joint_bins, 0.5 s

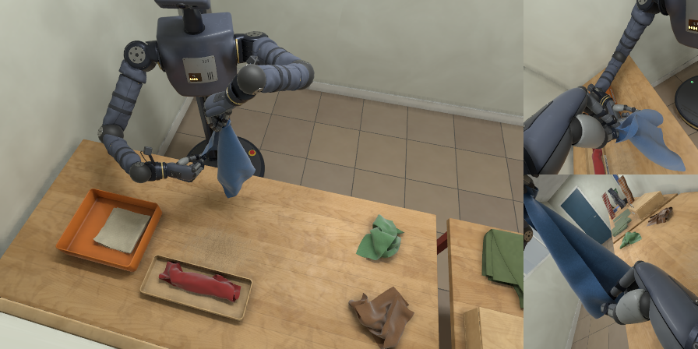R joints 46 32 -41 90 120 -67 16, 476 -15 231, -69 68 -24, 71 71 -2, 0, tips 14 38 125, 16 52 126, 6 45 63, -10 43 56, -22 42 51. L joints 107 24 -67 66 126 -102 -49, 510 77 454, 0 0 -100, 31 95 0, 0, tips 12 -39 125, 21 -50 125, 5 -47 125, -12 -46 122, -28 -49 110. Torso joints 678. Base. Camera 1196 131 1219, -53 5 -85, 11 99 -1

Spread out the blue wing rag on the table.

132 163 131 168 98 156 162 0 128 128 128 128 128 128 128 128 128 128 128 128 128 128 128 125 155 125 163 125 146 155 0 128 128 128 128 128 128 128 128 128 128 128 128 128 128 128 129 128 128 128
